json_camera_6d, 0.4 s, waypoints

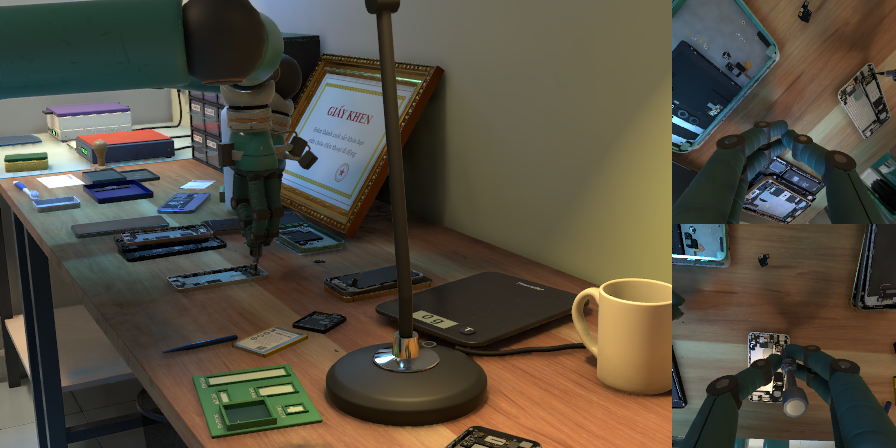R -112 15 1279, 3 97 24, 54 19 -82, 4, tips 0 -10 145, 12 10 146, -12 12 146. L -129 5 1426, -17 98 1, -34 -5 -94, 0, tips 0 6 145, 12 -4 146, -12 -3 146. Base. Camera 391, -2 -97 -25
{"right": {"position": [-0.112, 0.015, 1.279], "rotation": [0.842, -0.153, 0.517, 0.538, 0.191, -0.821], "gripper": 0.004, "thumb": [0.000, -0.010, 0.145], "index": [0.012, 0.010, 0.146], "middle": [-0.012, 0.012, 0.146]}, "left": {"position": [-0.129, 0.005, 1.426], "rotation": [0.923, 0.165, -0.347, -0.344, -0.050, -0.938], "gripper": 0.000, "thumb": [0.000, 0.006, 0.145], "index": [0.012, -0.004, 0.146], "middle": [-0.012, -0.003, 0.146]}, "base": [0.000, 0.000, 0.000]}

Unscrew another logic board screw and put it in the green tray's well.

{"right": {"position": [-0.111, 0.017, 1.279], "rotation": [0.842, -0.152, 0.517, 0.538, 0.190, -0.821], "gripper": 0.000, "thumb": [0.000, 0.009, 0.135], "index": [0.012, -0.001, 0.141], "middle": [-0.012, -0.007, 0.137]}, "left": {"position": [-0.129, 0.006, 1.426], "rotation": [0.924, 0.168, -0.344, -0.340, -0.056, -0.939], "gripper": 0.000, "thumb": [0.000, 0.004, 0.144], "index": [0.012, -0.002, 0.145], "middle": [-0.012, -0.002, 0.146]}, "base": [-0.001, 0.000, 0.000]}
